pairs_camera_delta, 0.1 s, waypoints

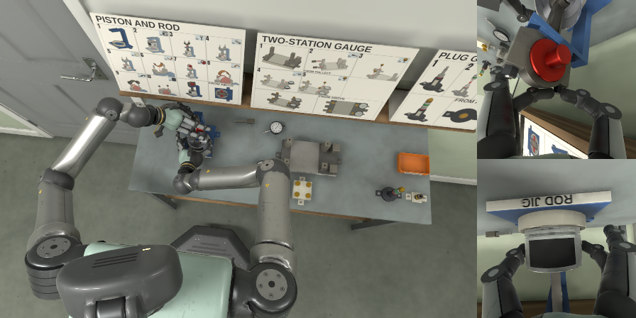R -169 -74 1319, 11 -70 71, -99 -12 3, 77, tips 0 -52 145, 23 78 145, 0 43 145, -23 77 145. L -159 -153 1176, 65 -8 76, -51 -78 36, 7, tips 0 15 129, 23 -84 143, 0 -11 130, -23 -81 144. Base. Camera 1307, 0 -27 -96

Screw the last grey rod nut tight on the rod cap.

R: position x=+0 y=+0 z=+0 grip=-14 thumb thumb_x=+0 thumb_y=+14 thumb_z=-1 index index_x=+0 index_y=+1 index_z=+0 middle middle_x=+0 middle_y=-20 middle_z=-4 ring ring_x=+0 ring_y=+1 ring_z=+0 | L: position x=+1 y=+0 z=+1 rotation rx=+0.0 ry=+0.0 rz=+0.2 grip=-7 thumb thumb_x=+0 thumb_y=-7 thumb_z=-4 index index_x=+0 index_y=-5 index_z=-4 middle middle_x=+0 middle_y=+9 middle_z=-6 ring ring_x=+0 ring_y=+2 ring_z=+1 | base forward=+0 left=+0 turn_left=+0.0
